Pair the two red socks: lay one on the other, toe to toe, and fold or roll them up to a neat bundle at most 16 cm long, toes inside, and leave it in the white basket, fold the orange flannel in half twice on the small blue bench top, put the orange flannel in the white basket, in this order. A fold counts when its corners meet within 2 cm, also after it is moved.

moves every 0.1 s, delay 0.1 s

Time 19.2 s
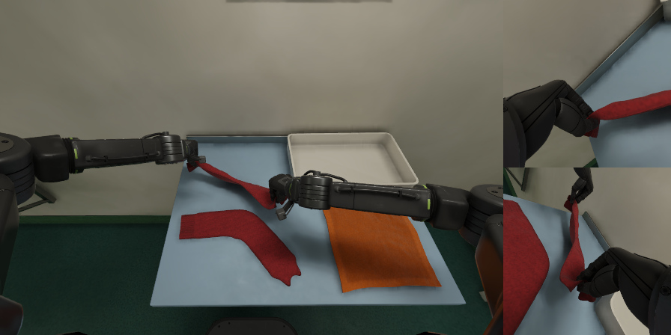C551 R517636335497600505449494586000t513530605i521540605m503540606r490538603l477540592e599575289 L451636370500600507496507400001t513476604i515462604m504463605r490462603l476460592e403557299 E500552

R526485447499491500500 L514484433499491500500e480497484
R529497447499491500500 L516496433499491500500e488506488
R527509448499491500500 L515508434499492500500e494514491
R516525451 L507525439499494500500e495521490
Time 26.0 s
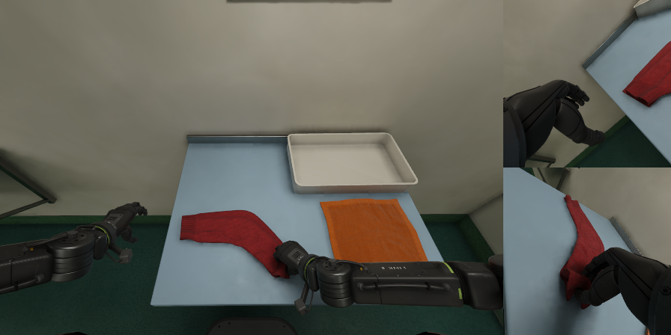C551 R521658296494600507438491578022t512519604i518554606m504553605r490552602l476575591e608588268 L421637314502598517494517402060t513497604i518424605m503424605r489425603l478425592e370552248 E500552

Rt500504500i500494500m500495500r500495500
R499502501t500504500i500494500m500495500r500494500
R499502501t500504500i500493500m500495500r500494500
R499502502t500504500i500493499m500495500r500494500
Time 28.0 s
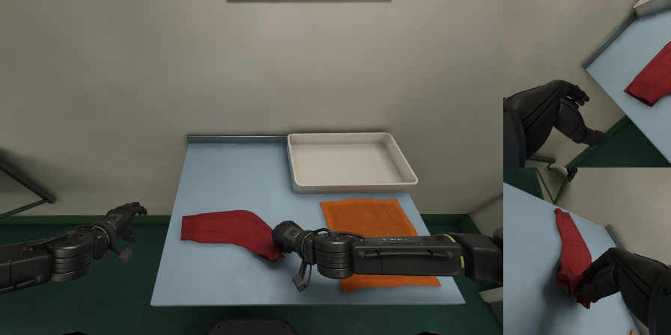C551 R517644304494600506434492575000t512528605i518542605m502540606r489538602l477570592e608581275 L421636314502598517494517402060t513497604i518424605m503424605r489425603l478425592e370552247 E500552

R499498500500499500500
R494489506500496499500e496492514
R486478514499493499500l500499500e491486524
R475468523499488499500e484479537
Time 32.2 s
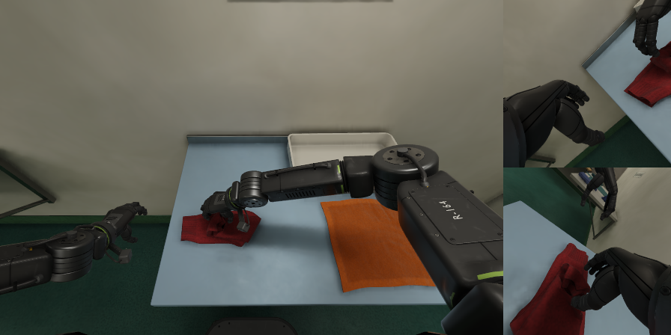C551 R476645324496600501402495520052t512507604i518571606m503571606r489572602l477573592e566572308 L422636314502598517494517402060t513497604i518424605m503424605r489425603l478425592e371552247 E500552

R562508502502504508500e556499479
R556517502502504508500
R541526501502503506500
R526531500501502504500
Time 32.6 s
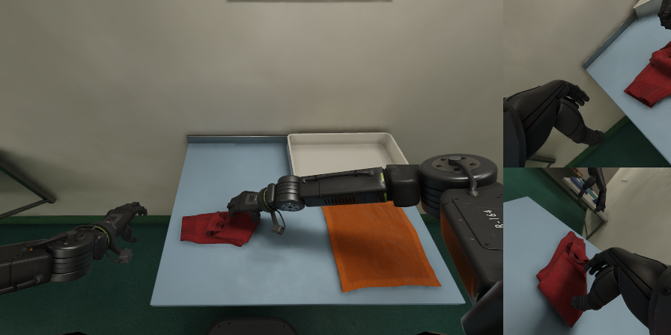C551 R494647325487599504404486525052t512507604i518571606m503571606r489572602l477573592e583571302 L421636314502598517494517402060t513497604i518424605m503424605r489425603l478425592e370552247 E500552

R513531499
R505526499500501501500
R501517499
hold
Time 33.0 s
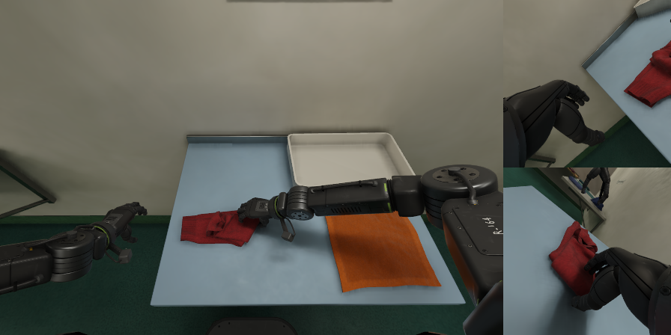C551 R499657326484599504405484526052t512507604i518571606m503571606r489572602l477573592e586575299 L421636314502598517494517402060t513497604i518424605m503424605r489425603l478425592e370552247 E500552

hold
R501502499
hold
hold
R500502499500500501500t500507501i500496500m500495500r500495500l500495500
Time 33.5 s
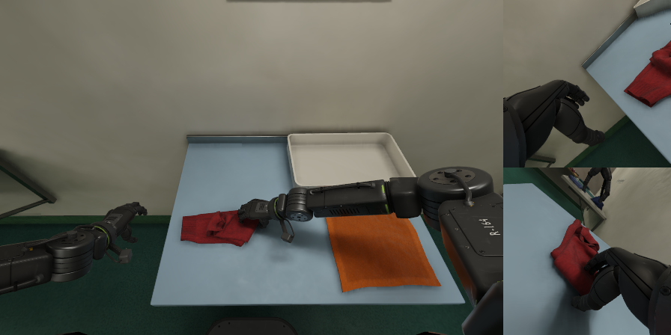C551 R499658326485599504405484526051t512507604i518571606m503572606r489572602l477573592e585576299 L421636314502598517494517402060t513497604i518424605m503424605r489425603l478425592e370552248 E500552

R499502500501500502500
R498502500501500503500t500506500i500496499m500495499r500495500l500496500
R497502500501500503500i500495500m500494500r500495500l500496500
R496502500501500504500i500495500m500495500r500495500l500495500
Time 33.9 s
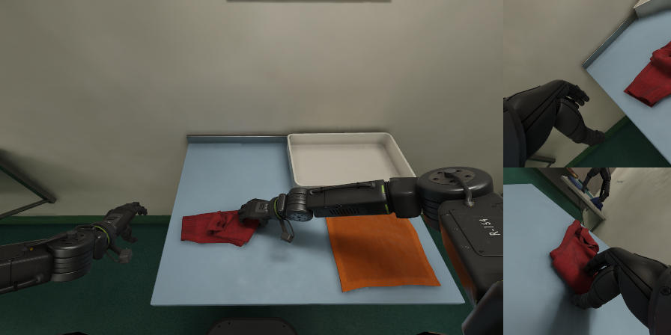C551 R498658326483598505405483526044t512510605i518567605m503566605r489566602l477568592e585576300 L421636314501598517494517402060t513497604i518424605m503424605r489425603l478425592e370552248 E500552

R496502500501500504500t500505500i500495500m500495500r500495500
R496502500501500505500t500505500i500495500m500494500r500495500l500495500
R497502500502500505500i500495500m500494500r500495500l500495500
R497502500502500505500t500505500i500495500m500494500r500495500l500495500
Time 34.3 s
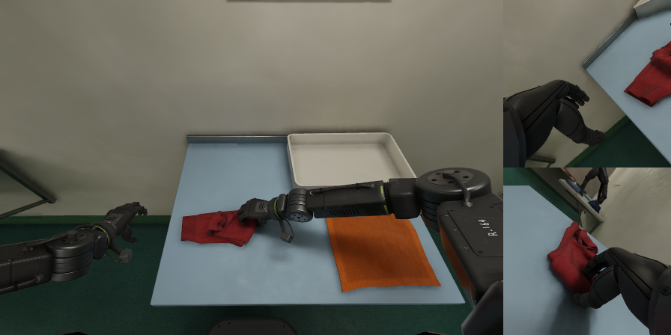C551 R497657326480598505406479526035t512512604i518561605m503559606r489560602l477561592e585576299 L421636314502598517494517402060t513497604i518424605m503424605r489425603l478425592e370552248 E500552

R497503500502500505500t500505500i500495500m500494500r500495500l500495500
R497503500502500506500i500495500m500494500r500495500l500495500
R497503500502500507500t500505501i500494500m500494500r500495500l500495500
R497503500502500507500i500494500m500494500r500495500l500494500
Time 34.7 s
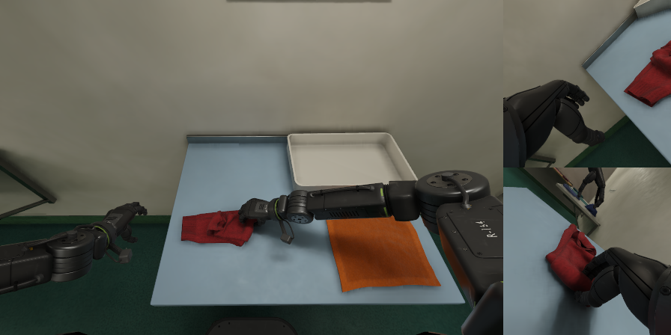C551 R496657327474596507407473526024t512517604i518555606m503552606r489553602l477555592e585577299 L421636314502598517494517402060t513497604i518424605m503424605r489425603l478425592e370552248 E500552

R497503500502500507500t500505500i500494499m500494499r500495500l500494500
R497503500t500506500i500494500m500494500r500495500l500494500
R496502500501500504500t500506500i500494500m500494500r500495500l500494500
R496501499t500505500i500495500m500494500r500494500l501494500
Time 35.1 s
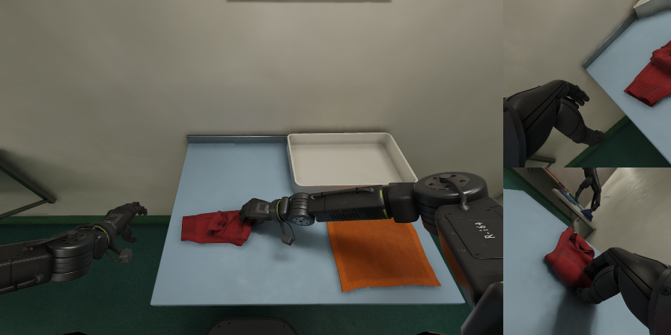C551 R495657327468594509409467525010t512524604i518549606m503545606r489547602l476547592e585578298 L421636314502598517494517402060t513497604i518424605m503424605r489425603l478425592e370552248 E500552

R496501499t501505500i500493499m500493499r500494500l501494500
R496500499t501506500i500493499r500494500l501495500
R496500500t501503500i500493499
Rt501507499i499497499
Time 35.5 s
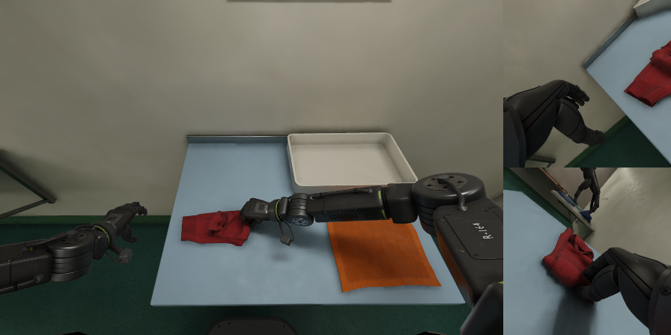C551 R494657327467594509409466525005t511524605i519544606m503541607r489540603l477541592e584579298 L421636314502598517494517402060t513497604i518424605m503424605r489425603l478425592e370552248 E500552

R498499499t502513497i499494498m501495498
R498494499t502519495i499493497m501494497
R497487499500500499500t503521494i499492497
R493479499500500498500m500493496
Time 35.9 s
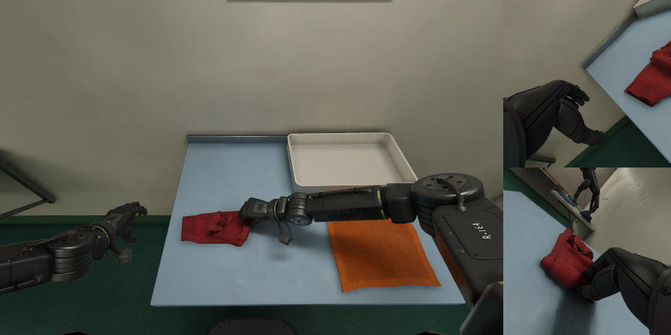C551 R493656327467594509409466525003t512525606i518542605m504541607r489539603l477540592e584579298 L421636314502598517494517402060t513497604i518424605m503424605r489425603l478425592e370552247 E500552

R489473499499500497500
R485473499499500497500i498491496
R485476499499499497500
R489484499
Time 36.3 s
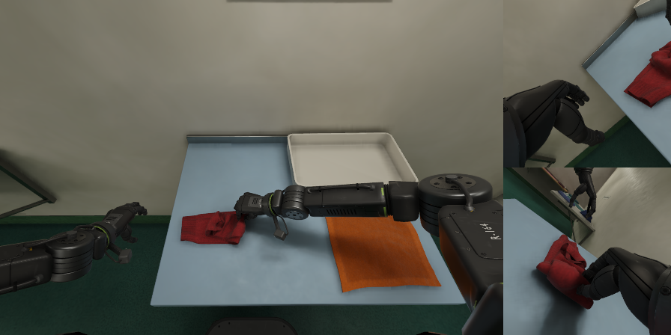C551 R489649327470595508408469525003t511526606i517542605m502541607r489539603l477540592e585578298 L421636314502598517494517402060t513497604i518424605m503424605r489425603l478425592e370552247 E500552

R494491499
hold
hold
hold
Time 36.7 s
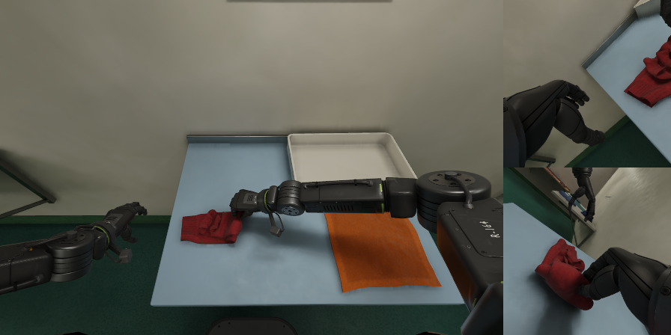C551 R487646327471596508408470525003t511526606i517542605m502541607r489539603l477540592e585577299 L421636314502598517494517402060t513497604i518424605m503424605r489425603l478425592e371552247 E500552

hold
hold
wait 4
R489493499499500497500
R477486500499500495500
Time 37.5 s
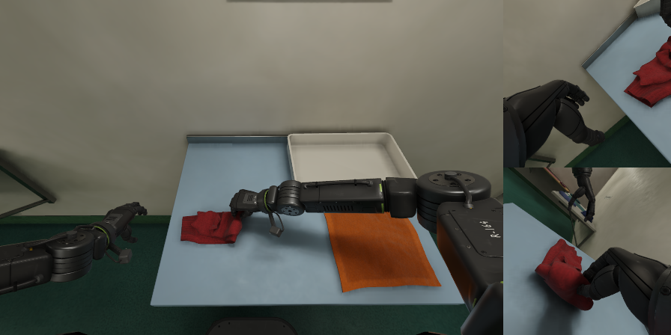C551 R487646327471595508408470525003t511526606i517542605m502541607r489539603l477540592e584577299 L421636314502598517494517402060t513497604i518424605m503424605r489425603l478425592e370552247 E500552

R461480501498500491500
R450480501497499489500
R442484502497499487500
R439491502497499486500
